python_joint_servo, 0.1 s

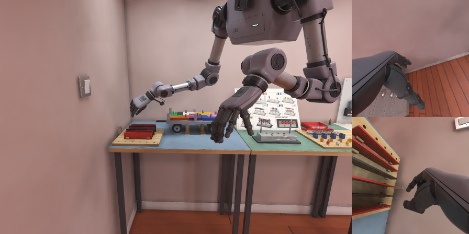R joints -8 26 87 14 -27 -40, 479 -498 118, 35 -56 -75, 84 54 0, 12, tips 15 27 124, 22 65 126, 5 43 74, -11 40 66, -27 38 60. L joints -22 6 134 1 -76 0, 340 301 222, -1 9 -100, -100 4 2, 96, tips 15 12 123, 26 -105 124, 5 -106 125, -16 -106 122, -40 -102 103. Torso joints 649. Base. Camera 696 763 415, -35 -90 -24, -93 36 0
right.servo_j([-0.133, 0.453, 1.516, 0.237, -0.478, -0.697])
right.gripper.move(0.012)
right.move_thumb(0.015, 0.027, 0.124)
right.move_index(0.022, 0.065, 0.126)
right.move_middle(0.005, 0.043, 0.074)
right.move_ring(-0.011, 0.040, 0.066)
right.move_little(-0.027, 0.038, 0.060)
left.servo_j([-0.388, 0.113, 2.343, 0.011, -1.323, 0.003])
left.gripper.move(0.096)
left.move_thumb(0.015, 0.012, 0.123)
left.move_index(0.026, -0.105, 0.124)
left.move_middle(0.005, -0.106, 0.125)
left.move_ring(-0.016, -0.106, 0.122)
left.move_little(-0.040, -0.102, 0.103)
torso.move(0.649)
base.move(0.000, 0.000, 0.000)

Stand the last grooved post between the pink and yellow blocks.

right.servo_j([0.009, 0.457, 1.376, 0.560, -0.490, -1.121])
right.move_thumb(0.015, 0.026, 0.124)
right.move_index(0.023, 0.066, 0.126)
left.servo_j([-0.387, 0.115, 2.342, 0.013, -1.324, 0.005])
